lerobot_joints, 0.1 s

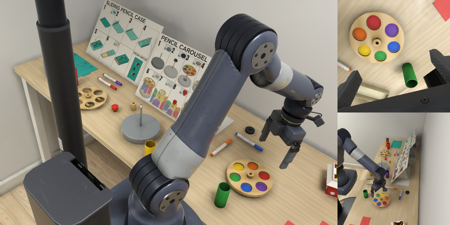R joints 15 34 87 2 68 13, 465 -103 194, -14 6 -99, -48 -88 1, 110. Torso joints 538. Base. Camera -310 -324 907, 59 50 -63, 69 -72 7
{"j1.pos": 15.1, "j2.pos": 33.7, "j3.pos": 87.0, "j4.pos": 1.6, "j5.pos": 67.9, "j6.pos": 13.1, "grip.pos": 100, "t1.pos": 537.9, "forward.pos": 0.0, "left.pos": 0.0, "turn_left.pos": 0.0}

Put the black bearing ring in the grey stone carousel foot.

{"j1.pos": 12.1, "j2.pos": 39.8, "j3.pos": 80.5, "j4.pos": 5.0, "j5.pos": 70.0, "j6.pos": 23.6, "grip.pos": 100, "t1.pos": 537.9, "forward.pos": 0.0, "left.pos": 0.1, "turn_left.pos": 0.0}
